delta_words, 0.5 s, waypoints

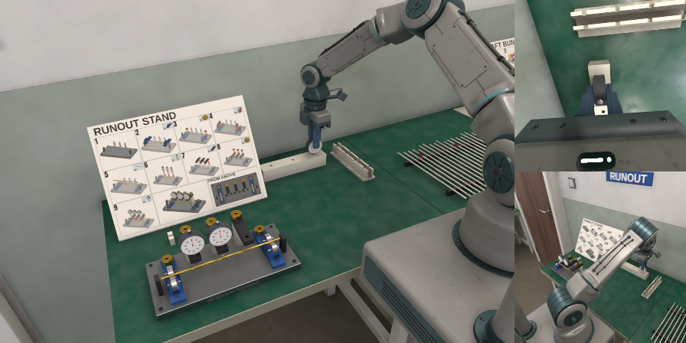R 145 587 1046, -1 100 1, 38 1 -93, 18. Base. Camera 668, -3 55 84, 100 6 0

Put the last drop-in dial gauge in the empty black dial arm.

R left 1 up 33 near 1 close 18 B500500500
